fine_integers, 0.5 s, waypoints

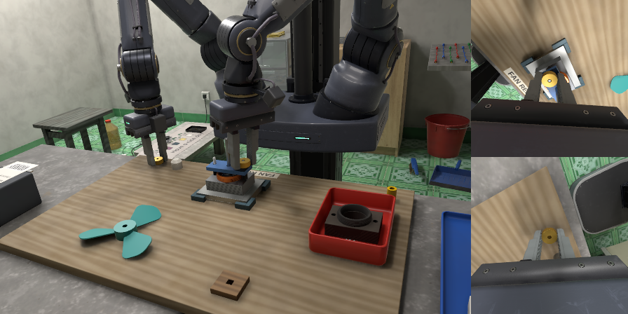R 386 -241 34, 0 0 -100, -94 33 0, 25. L 458 32 94, -1 -7 -100, 83 -55 4, 25. Base. Camera 1042 335 386, -80 -44 -40, -44 89 -9
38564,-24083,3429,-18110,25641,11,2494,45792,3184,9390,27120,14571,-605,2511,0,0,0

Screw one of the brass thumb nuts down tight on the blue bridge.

38554,-24112,3444,-18107,25643,9,1297,45732,3165,9374,27455,13696,-556,3605,-10,-10,0
